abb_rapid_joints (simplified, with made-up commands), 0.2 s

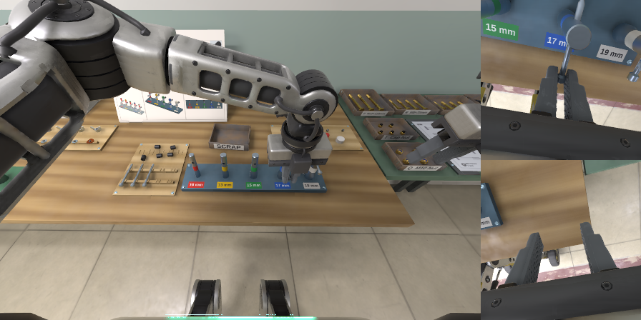R joints 137 93 -124 126 -91 92 -146, 347 -378 165, 21 0 -98, -1 -100 0, 44. L joints 99 -5 -103 89 -81 73 -89, 354 -117 84, 0 -7 -100, -1 -100 7, 9. Torso joints 361. Base. Head 0 50. Camera 117 0 429, 64 0 -77, 0 -100 0
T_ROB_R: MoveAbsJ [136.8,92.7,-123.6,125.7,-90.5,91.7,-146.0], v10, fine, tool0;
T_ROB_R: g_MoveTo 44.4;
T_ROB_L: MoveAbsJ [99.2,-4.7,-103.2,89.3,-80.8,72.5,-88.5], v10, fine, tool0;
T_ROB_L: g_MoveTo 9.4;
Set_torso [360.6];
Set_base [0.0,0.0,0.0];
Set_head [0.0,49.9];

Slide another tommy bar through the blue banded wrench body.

T_ROB_L: MoveAbsJ [99.0,-4.7,-103.0,88.1,-80.6,72.8,-89.7], v30, fine, tool0;
T_ROB_L: g_MoveTo 0.4;
